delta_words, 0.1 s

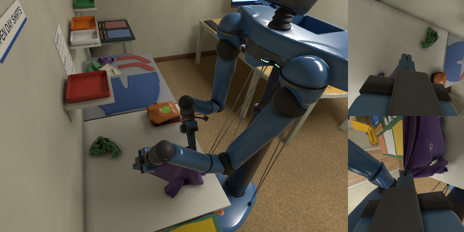R 111 773 613, 15 60 -78, -25 79 56, 4. L -141 771 503, -55 80 23, -20 -40 89, 3. Base. Camera 1023, 2 68 73, 100 -3 0

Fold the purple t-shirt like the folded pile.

R left 3 down 35 away 21 tipaway 2 ccw 1 tipright 1 open 2 L left 4 down 35 away 23 tipnear 4 ccw 1 tipright 2 close 3 B500500500
